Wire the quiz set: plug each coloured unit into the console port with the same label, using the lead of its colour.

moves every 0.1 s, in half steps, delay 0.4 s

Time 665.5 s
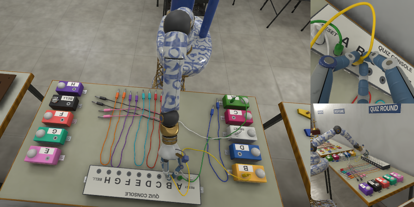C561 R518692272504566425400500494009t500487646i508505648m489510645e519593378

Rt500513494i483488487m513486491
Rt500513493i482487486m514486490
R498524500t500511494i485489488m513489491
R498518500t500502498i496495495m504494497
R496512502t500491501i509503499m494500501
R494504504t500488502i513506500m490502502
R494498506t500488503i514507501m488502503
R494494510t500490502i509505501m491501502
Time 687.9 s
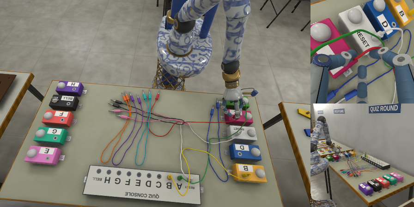C561 R602689341527575440410497456028t500480645i520511647m480511646e561567404

R494492514
R496492510t500505497
R498492508
R500492502i501500500
R502494498t500504497
R502494494
R502494492t500504498
R502498488t500503499
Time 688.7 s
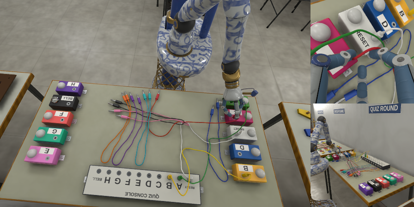C561 R602689341527575440410497456028t500479646i519512647m480511646e561567404

R504500488t500501500
R504500490
R502502494t500499501
R500502496t500497502i502501501
Rt500496502
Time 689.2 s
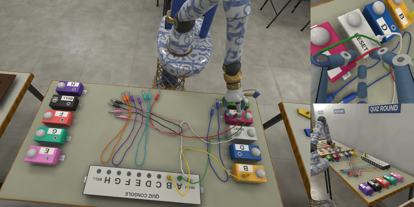C561 R604688339528575441411498455027t500481644i519511646m480511646e561568403

hold
R500498500
hold
hold
R504496500
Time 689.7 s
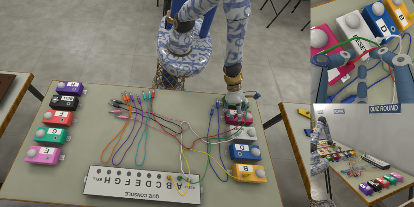C561 R604689337528575441411498455030t500478646i520511647m480511646e561568402

R506490502
R510482508
R512476514
R506470524504500500500
R498468532508500504500
R487466542514500508500
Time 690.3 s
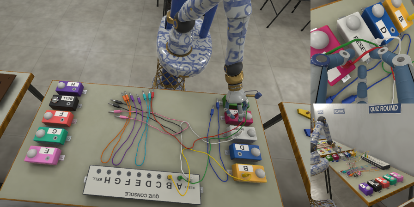C561 R605687338528575441411498455030t500477646i520512647m480511646e562568403

R481466548522500510500
R479472546524500510500
R483474542524500510500i499500499e541488581
R485480540524500510500e537496566
R479486538528500514500
